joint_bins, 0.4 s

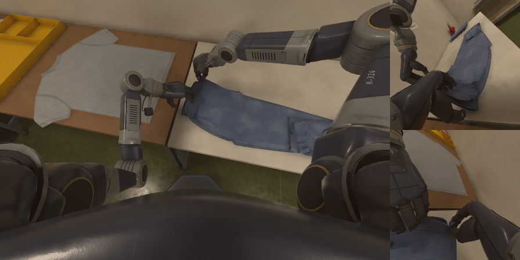R joints 22 96 -116 78 88 -30 21, 579 -26 945, 0 0 -100, 75 66 0, 0, tips 16 37 125, 22 52 126, 9 52 127, -12 47 122, -28 49 109. L joints 1 19 -1 91 49 -90 -71, 473 54 900, 15 -23 -96, -19 95 -26, 63, tips 15 -8 124, 21 -86 125, 4 -86 125, -12 -86 122, -27 -88 109. Torso joints 621. Base. Head 0 66. Camera 94 0 1458, 40 0 -91, 0 -100 0

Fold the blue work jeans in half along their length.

135 131 133 135 134 124 118 0 128 128 128 128 128 128 128 128 128 128 128 128 128 128 128 124 113 128 127 131 160 110 167 128 128 128 128 128 128 128 128 128 128 128 128 128 128 128 128 128 128 128 128 128
